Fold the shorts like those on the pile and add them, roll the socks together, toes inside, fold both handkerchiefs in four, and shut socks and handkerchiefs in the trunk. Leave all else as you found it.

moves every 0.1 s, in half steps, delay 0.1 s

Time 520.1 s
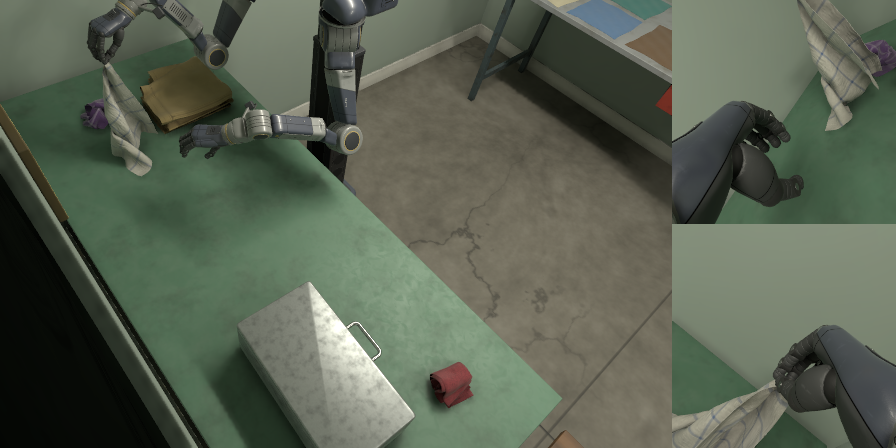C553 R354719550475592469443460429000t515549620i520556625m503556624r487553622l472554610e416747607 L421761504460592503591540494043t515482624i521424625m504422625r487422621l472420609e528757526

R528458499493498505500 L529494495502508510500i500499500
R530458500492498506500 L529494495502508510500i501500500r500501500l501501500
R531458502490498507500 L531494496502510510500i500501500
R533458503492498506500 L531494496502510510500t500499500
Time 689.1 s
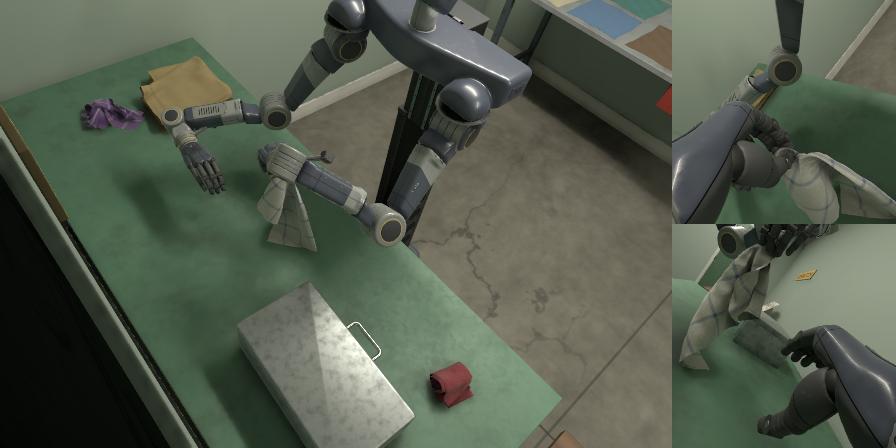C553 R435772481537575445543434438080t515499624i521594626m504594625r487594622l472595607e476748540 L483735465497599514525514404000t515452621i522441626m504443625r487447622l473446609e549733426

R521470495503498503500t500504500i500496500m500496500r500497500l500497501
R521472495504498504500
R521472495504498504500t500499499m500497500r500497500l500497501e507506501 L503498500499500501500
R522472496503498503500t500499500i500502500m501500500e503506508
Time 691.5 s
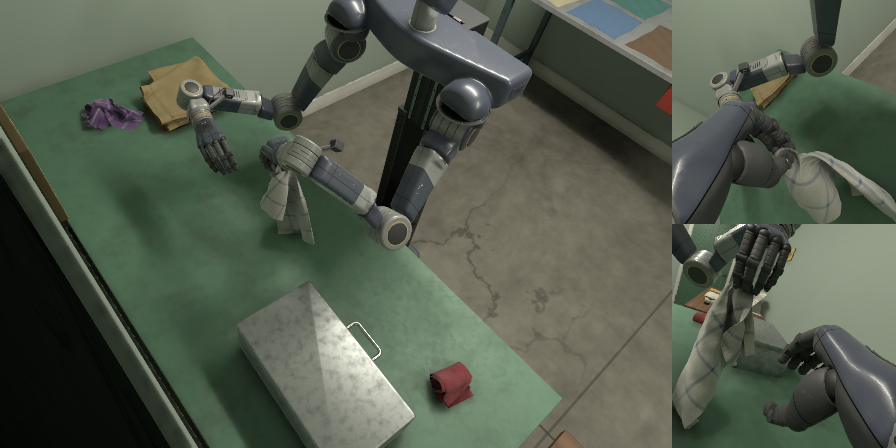C553 R448749483547575453519440422050t515515624i521580625m504581625r488580622l472582609e483754548 L485728463494599513542514410000t515452621i521441626m505443625r487447622l473446609e552732424

R503488508505512483500t500504500i500497500m500499500 L507486498500490500500
R503488508505512483500t500499500m500497500r500498500l500498500 L506486497500490500500
R505488507506514484500t500503500m500499500 L506488497500488500500
R506488508506514484500t500501500i500498500m500497500r500498500l500498500 L506488497500488500500
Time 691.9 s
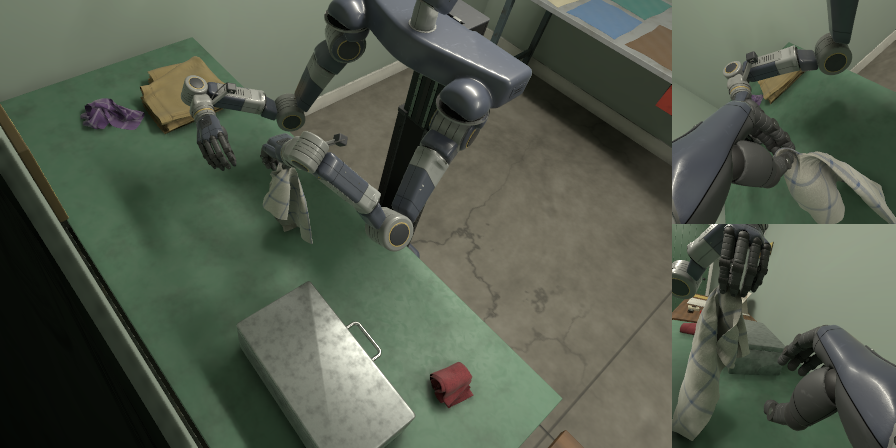C553 R448746485551571451504442419046t515517624i521577625m504579625r488578622l472580609e485756549 L486725463493599513549514414000t515452621i521441626m505443625r487447622l473446609e552732423

R506490508505512483500t500504500i500498500m500499500 L506490497500488500500
R505490507505512483500t500501500i500498500m500497500r500498500l500498500 L506490497499488501500
R506490505505514483500t500503500i500498500m500499500 L504492498500488500500
R506490505506514484500t500499500m500497500r500498500 L504494498500488500500
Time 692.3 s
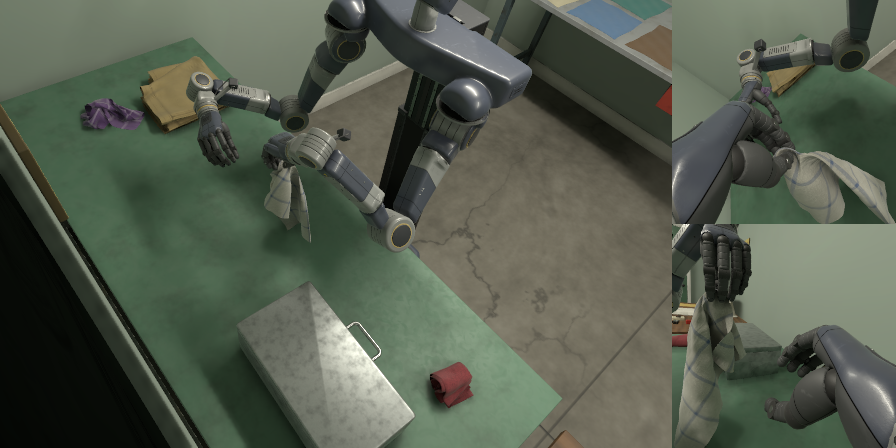C553 R449744486555566449488446417041t515520624i521575625m504576625r488576622l472578609e488758550 L486723462492599511557514419000t515452621i521441626m505443625r487447622l473446609e553732422

R506488505506512484500m500498500 L506494497500486500500
R506488505505510486500t499500500m499500500l501499500 L507494498500484500500
R506490505504510487500t500501500m500499500 L507496498500482500500
R507490504504510487500t500501500i500499500r500499500l500499500 L506498497500480500500
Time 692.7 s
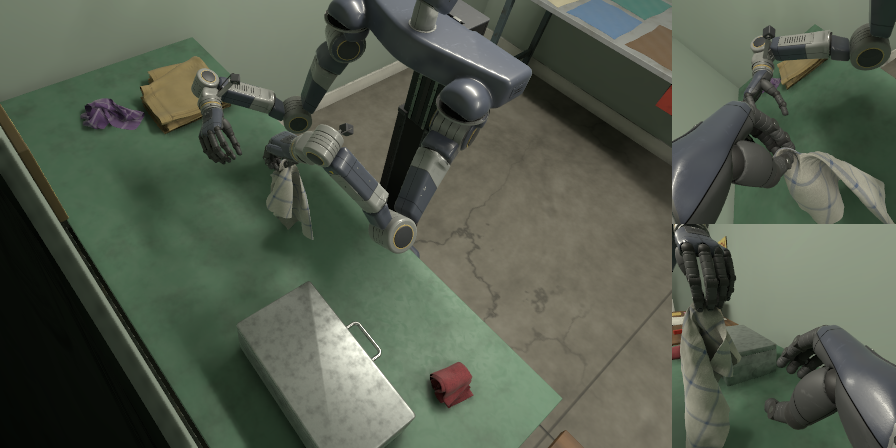C553 R450742487558562447474452416040t515519624i521574625m504575625r488575622l472577609e491759550 L487722461491599511566514426000t515452621i521441626m505443625r487447622l473446609e555732422

R506490503504510487500l500499500 L504496498500478500500
R506490503505510488500t500501500 L506496500500478500500
R509490502505508488500 L506496500500478500500
R509490502502508489500t500501500i500499500r500499500l500499500 L506496497499478501500
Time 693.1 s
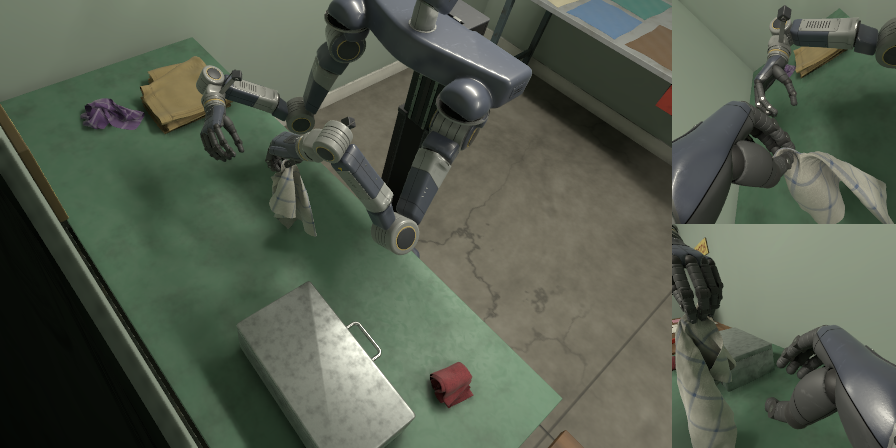C553 R451740487559558444464458417038t515520624i521573625m504573625r488574622l472576609e493760551 L487722461489599509577514438000t515452621i521441626m505443625r487447622l473446609e556734422

R509490502502510489500m500499500 L506496497499478501500
R508490500505510488500t500501500m500499500 L504496498500478500500e507498495
R508490500505510488500 L504496498500478500500
R510492501504508487500i500499500r500499500l500499500 L504498498500478500500
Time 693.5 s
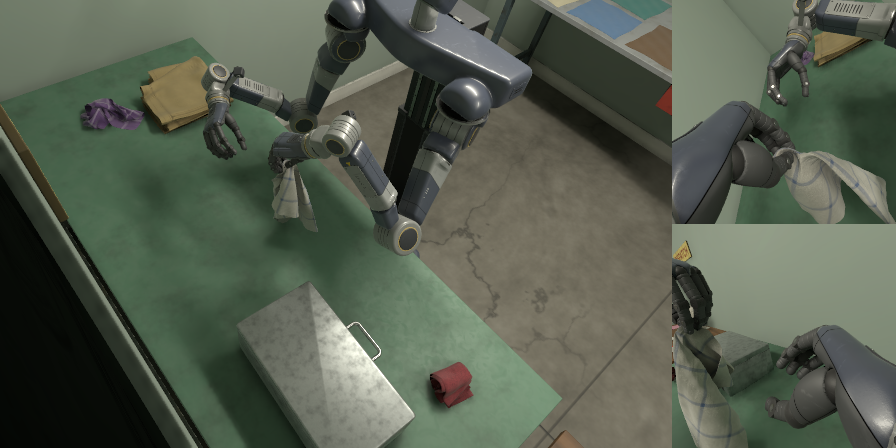C553 R452738487560554442454464419036t515521624i521572625m504573625r488573622l472575609e496761551 L488721460488599507587514452000t515452621i521441626m505443625r487447622l473446609e558734421

R510492501504508487500 L506498500500478500500
R508490500504510490500t500501500 L506496500500478500500
R508490500504510490500m500499500 L504496498500478500500
R510490498504508487500m500499500r500499500l500499500 L504498498500478500500
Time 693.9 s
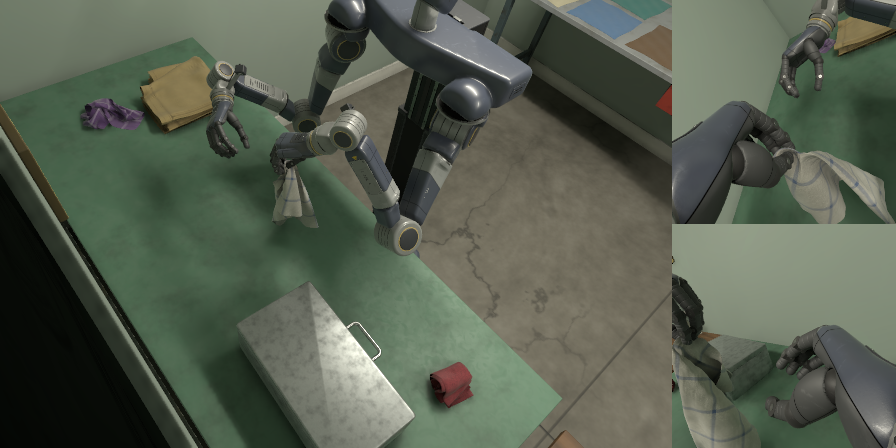C553 R454736487561551439445471422035t515522625i521571625m504573625r488572622l472574609e498762551 L488720459487599505593514467000t515452621i521441626m505443625r487447622l473446609e558734421

R510492498504508487500m500499500 L504498498500478500500
R510492498505510488500t500501500i500499500 L506498500500478500500
R511492497505510488500m500499500 L506496500500478500500
R511492497504510487500m499500500l500499500 L504496498500478500500
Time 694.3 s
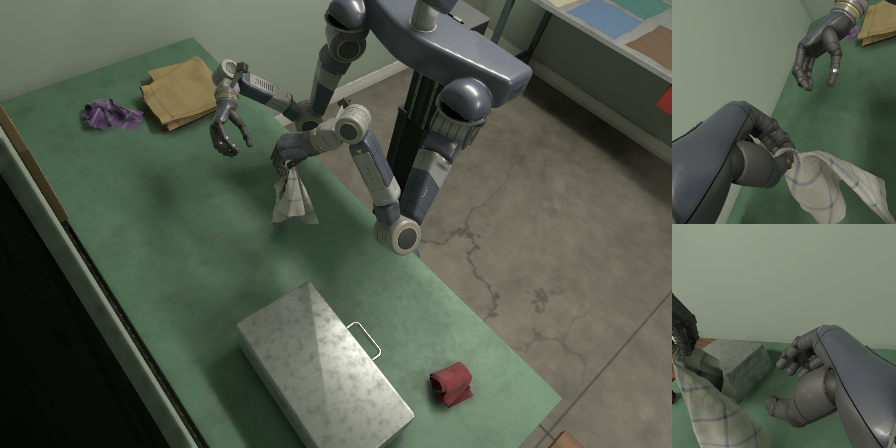C553 R456734486561547436437479425034t515523625i521571625m504571625r488572622l472574609e500763551 L489720459486599503598514484000t516452621i521441626m505443625r487447622l473446609e557734422

R511490497502510489500m500499500 L504498498500478500500
R511490497504508490500t500501500m501500500r500499500 L504498498500478500500
R513492495505508488500m500499500 L504498498499478499500
R513494495504510487500 L503498500499478499500e488488495
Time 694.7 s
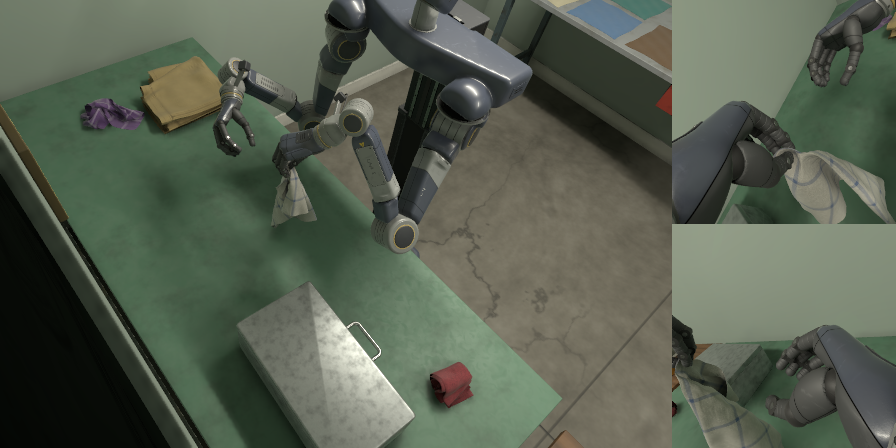C553 R458732485560544433431487429033t515523625i521571625m504571625r488571622l472573609e503763552 L489720458486599501599514500000t516452621i521441626m505443625r487447622l473446609e556733422

R513494495504510487500i500499500 L504498501499478501500e495482487
R513492495505508488500t500501500r500499500l500499500 L506498500499478501500e499474480
R514492494504508490500m500499500 L504498498500478500500e501468479
R512492492502508489500 L504498498500480500500e499468480
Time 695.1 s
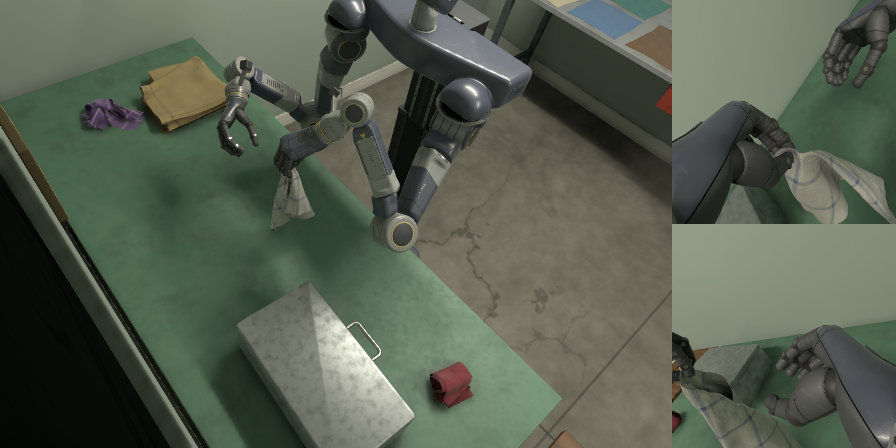C553 R460731484560540430425496434031t515524625i521570625m504570625r488570622l472572609e504764552 L490720458486599498598514517000t516452621i521441626m505443625r487447622l473446609e554729420

R508494497501506493500 L503498500500488500500
hold
hold
L501500501500500500500
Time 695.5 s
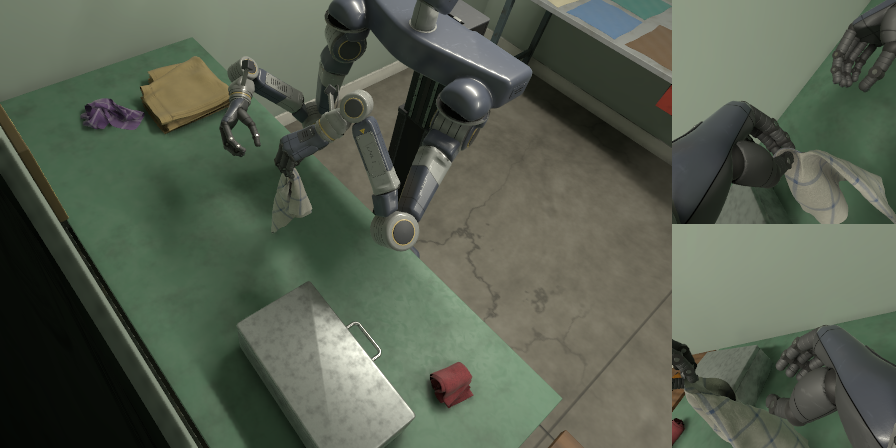C553 R461730483559538429423500437030t515524625i521570625m504569625r488570622l472572609e506765552 L490720458486599497596514524000t516452621i521441626m505443625r487447622l473446609e554725417

hold
hold
L504498501
hold
hold
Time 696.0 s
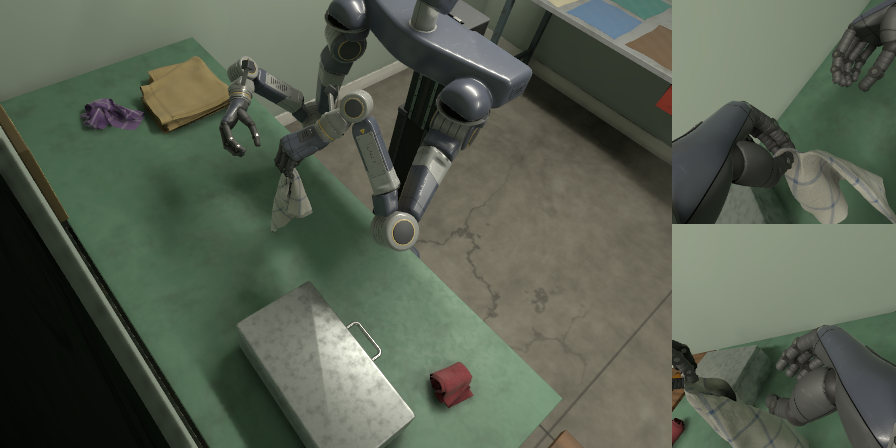C553 R461730483559538429423500436030t515524625i521570625m504569625r488570622l472572609e506765552 L490720458487599497596514524000t516452621i521441626m505443625r487447622l473446609e554725417

hold
hold
hold
hold
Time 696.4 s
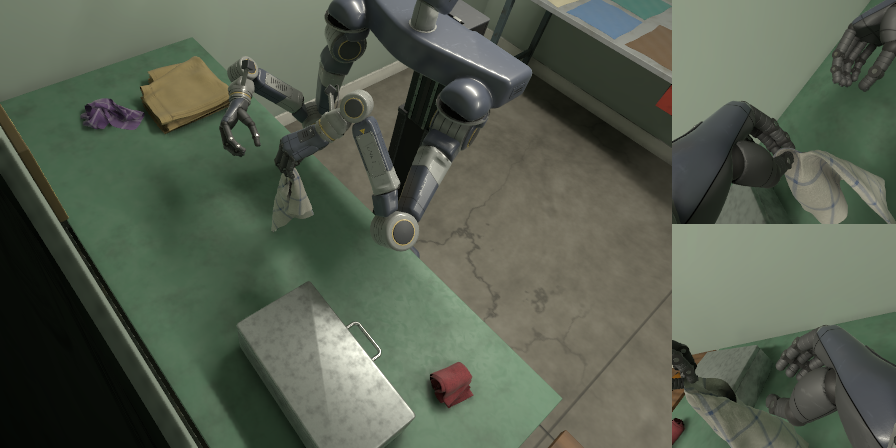C553 R461730483559538429423500436030t515524625i521570625m504569625r488570622l472572609e506765552 L490720458487599497596514524000t516452621i521441626m505443625r487447622l473446609e554725417

hold
hold
hold
hold
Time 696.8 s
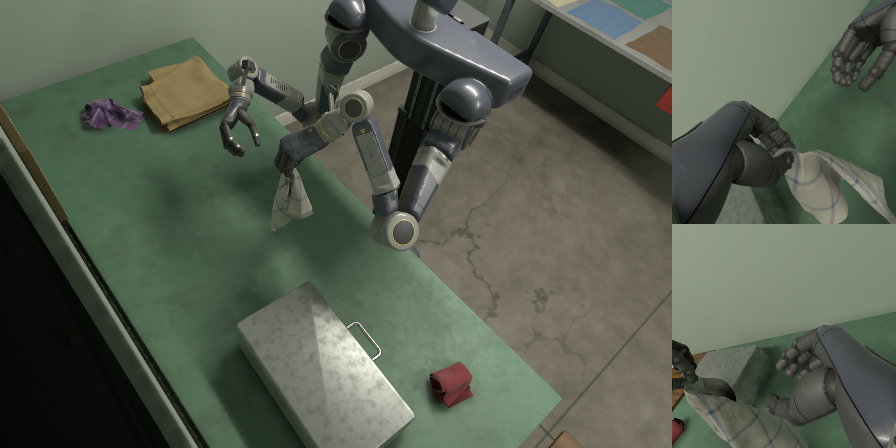C553 R461730483559538429423500436030t515524625i521570625m504569625r488570622l472572609e506765552 L490720458487599497596514524000t516452621i521441626m505443625r487447622l473446609e554725417

hold
hold
L500498500500510500500e516492485
L499498501500522500500e529486475
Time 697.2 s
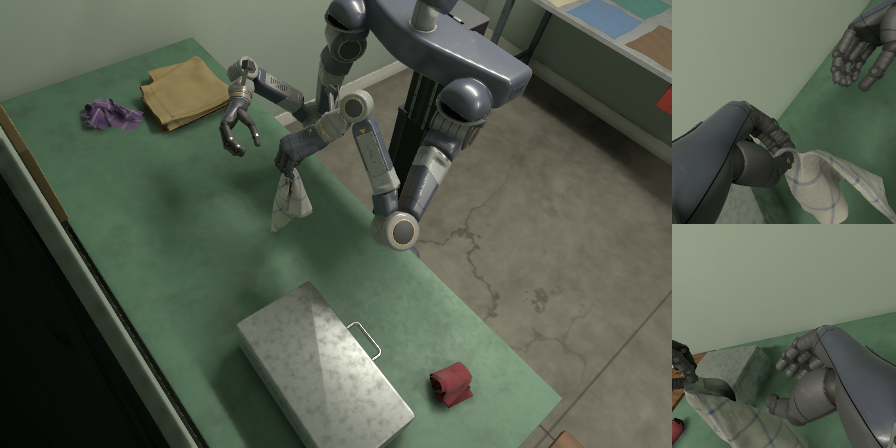C553 R461730483559538429423500436030t515524625i521570625m504569625r488570622l472572609e506765552 L490720458487599497596514523000t516452621i521441626m505443625r487447622l473446609e554725417

L499498501500526500500
L499500501500526500500
L499500501501526501500
L500498503501526501500
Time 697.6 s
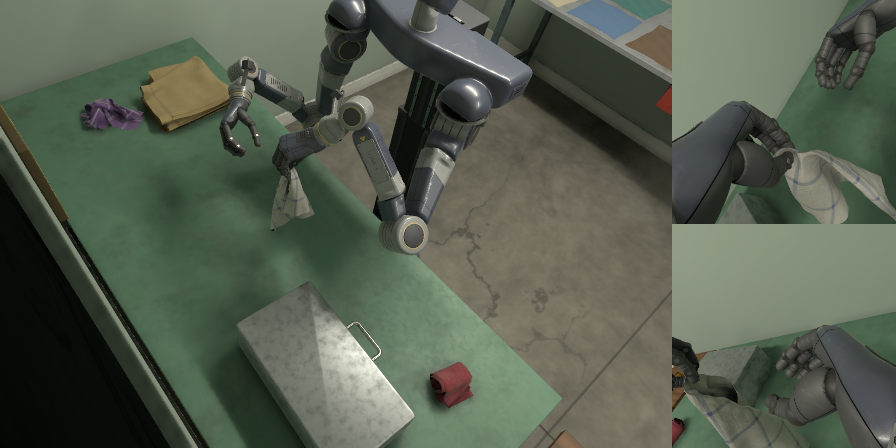C553 R461730483559538429423500436030t515524625i521570625m504569625r488570622l472572609e506765552 L489720458486599499599514504000t516452621i521441626m505443625r487447622l473446609e559724414

L500498503500526500500
L499500501500526500500e513502495
L497500503500526500500
L499498501500524500500
